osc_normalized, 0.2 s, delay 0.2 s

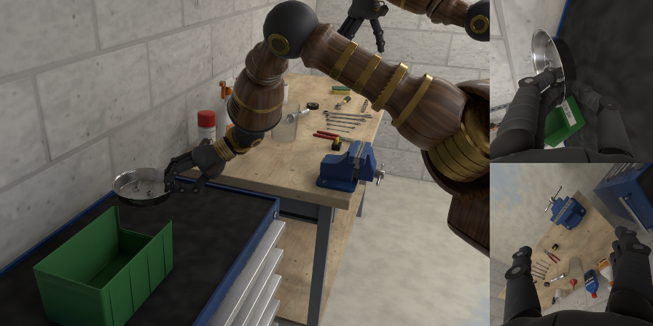R 667 25 388, 0 0 -100, 0 100 0, 126, tips 0 -75 145, 23 74 147, 0 74 147, -23 74 147. L 556 629 105, 21 78 -59, -8 -59 -80, 0, tips 0 7 143, 23 -13 147, 0 -7 148, -23 -13 147. Camera -407 861 639, 83 -37 -43, -40 -92 2

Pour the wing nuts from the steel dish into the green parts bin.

[-0.001, -0.005, 0.000, 0.000, 0.000, -0.001, -1.00, 0.000, 0.000, 0.000, 0.000, 0.000, 0.000, 0.000, 0.000, 0.000, 0.000, 0.000, 0.000, -0.021, 0.125, 0.170, 0.001, -0.140, 0.099, 1.00, 0.000, 0.000, 0.000, 0.000, 0.000, 0.000, 0.000, 0.000, 0.000, 0.000, 0.000, 0.000]
